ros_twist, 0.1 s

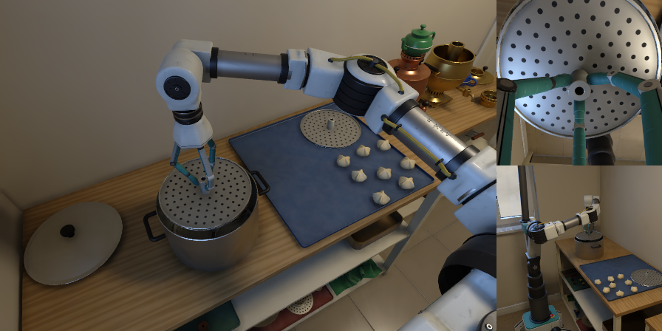R 566 126 224, -1 0 -100, -48 -88 0, 21, tips 0 -16 199, 15 8 199, -16 9 199. Base. Camera 72 262 799, 61 -33 -72, -51 -86 -4

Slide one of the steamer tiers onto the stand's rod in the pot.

twist: {linear: {x: -0.006, y: 0.000, z: -0.069}, angular: {x: -0.04, y: 0.00, z: 0.00}}
gripper: {position: 0.006}
thumb: {thumb_x: 0.000, thumb_y: 0.000, thumb_z: 0.000}
index: {index_x: 0.000, index_y: 0.000, index_z: 0.000}
middle: {middle_x: 0.000, middle_y: 0.000, middle_z: 0.000}
cmd_vel: {linear: {x: 0.000, y: 0.000}, angular: {z: 0.00}}
